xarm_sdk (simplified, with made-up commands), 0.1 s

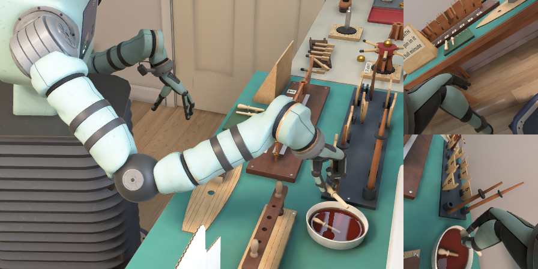R 640 -330 87, 11 -13 -99, 91 42 4, 2, tips 13 28 105, 13 49 106, 5 37 58. L 293 143 -20, -23 -14 -96, -97 9 22, 81, tips 13 10 103, 18 -89 104, 3 -90 105. Base. Camera 408 -1182 764, -2 84 -54, 100 1 -1
right.set_servo_cartesian([640.1, -330.0, 87.3, 177.7, 9.6, 114.7])
right.set_gripper_position(26)
right.move_thumb(12.6, 28.1, 104.6)
right.move_index(13.2, 49.2, 105.6)
right.move_middle(5.5, 37.0, 57.7)
left.set_servo_cartesian([292.6, 143.1, -19.6, 166.9, -8.7, -93.2])
left.set_gripper_position(850)
left.move_thumb(12.7, 10.3, 103.3)
left.move_index(17.8, -89.1, 104.3)
left.move_middle(3.4, -89.5, 105.2)
base.move(0.0, 0.0, 0.0)

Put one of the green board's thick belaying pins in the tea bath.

right.set_servo_cartesian([646.1, -328.5, 76.4, 177.5, 10.2, 114.1])
right.set_gripper_position(0)
right.move_thumb(13.3, 34.2, 103.4)
right.move_index(14.0, 43.5, 103.8)
right.move_middle(5.4, 36.9, 57.5)
left.set_servo_cartesian([292.3, 143.2, -19.6, 166.9, -8.8, -93.2])
